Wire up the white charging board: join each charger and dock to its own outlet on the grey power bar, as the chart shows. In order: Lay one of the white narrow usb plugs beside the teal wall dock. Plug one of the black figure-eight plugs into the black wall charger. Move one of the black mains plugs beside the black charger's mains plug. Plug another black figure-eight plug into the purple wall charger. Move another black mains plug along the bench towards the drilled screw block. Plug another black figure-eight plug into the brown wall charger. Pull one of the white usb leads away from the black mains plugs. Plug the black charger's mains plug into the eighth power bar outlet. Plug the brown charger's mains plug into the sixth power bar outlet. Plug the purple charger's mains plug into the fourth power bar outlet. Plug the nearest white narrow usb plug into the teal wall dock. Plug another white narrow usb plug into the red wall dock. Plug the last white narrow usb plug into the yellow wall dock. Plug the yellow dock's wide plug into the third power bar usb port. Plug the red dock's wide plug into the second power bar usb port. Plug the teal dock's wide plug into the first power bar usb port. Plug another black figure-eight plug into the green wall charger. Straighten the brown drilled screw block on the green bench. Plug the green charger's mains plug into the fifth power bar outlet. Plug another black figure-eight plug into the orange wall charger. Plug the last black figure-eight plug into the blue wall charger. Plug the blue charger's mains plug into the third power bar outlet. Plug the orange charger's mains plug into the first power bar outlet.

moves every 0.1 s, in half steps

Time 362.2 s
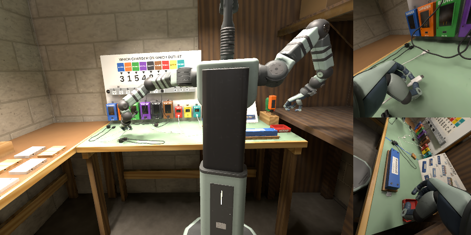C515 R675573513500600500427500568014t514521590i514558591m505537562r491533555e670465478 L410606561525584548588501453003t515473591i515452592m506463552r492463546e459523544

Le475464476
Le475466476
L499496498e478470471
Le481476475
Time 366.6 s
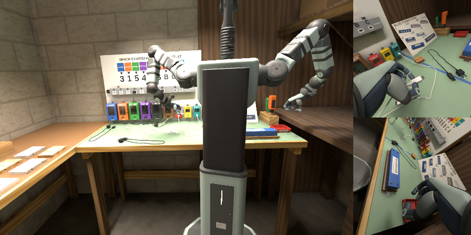C515 R675573513500600500427500568014t514521590i514558591m505537562r491533555e670465478 L509579543549584475455499411003t514473591i516452592m506463552r492464547e469478543

L596554473500528500500
L597552475500528500500
L599548474500524500500
L601546475502522499500
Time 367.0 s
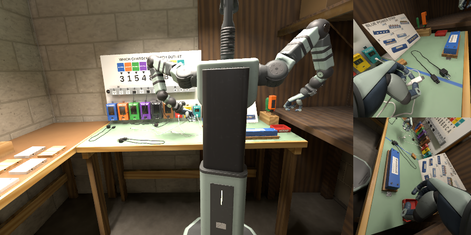C515 R675573512500600500427500568014t514521590i514558591m505537562r491533555e670465478 L529590537543584466438499421003t514473591i516452592m506463552r492464547e466492549

L598536477502516499500
L589526482502510499500
L565516485500506500500
L532506494
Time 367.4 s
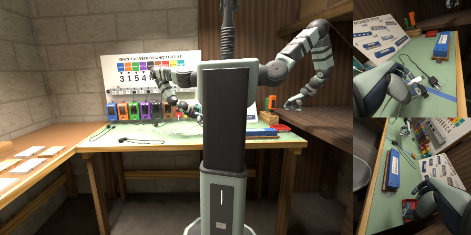C515 R675573513500600500427500568014t514521590i514558591m505537562r491533555e670465478 L547596533539584463432499427003t514473591i516452592m506463552r492464547e470507556

L510500497t504478485i505521482
Lt504482489i504518486m500499500r500499499
Lt503486492i503515490m500499499
Lt502488494i503512492m500499500
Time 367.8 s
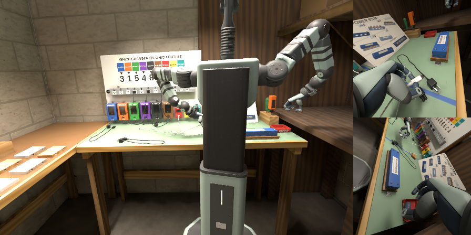C515 R675573512500600500427500568014t514521590i514558591m505537562r491533555e670465478 L548597532539584462431499427003t516473591i515452592m506462552r492463546e471508556

hold
L498500501i503512492
hold
hold
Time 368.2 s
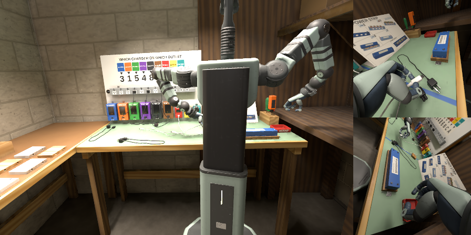C515 R676573513500600500427500568014t514521590i514558591m505537562r491533555e670465478 L548597533539584462432499427004t516473591i515452592m506461552r492463546e471508556

hold
L487480532500494500500
L478464568500486500500e505424490
L473452591502482499500
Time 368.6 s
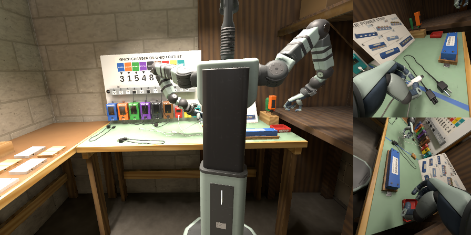C515 R675573512500600500427500568014t514521590i514558591m505537562r491533555e670465478 L545592542542584465436500423004t516473591i515452592m506461552r492463546e471500555

L470452594500478500500t501486493i503513491m500501501r500501501
L468452595500474500500t501488494i503512492
L466454595501470502500
L466458589501468502500
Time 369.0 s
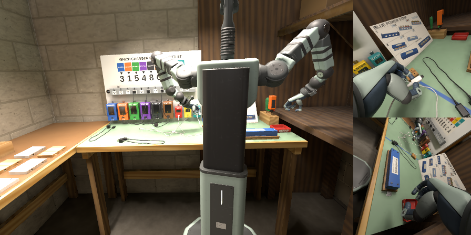C515 R675573513500600500427500568014t514521590i514558591m505537562r491533555e670465478 L540584560546584472450499414004t516473591i515452592m506462553r492464547e473484550

L467462585503464501500
L470472569502462499500
L472480555500460500500
L476490542501460502500
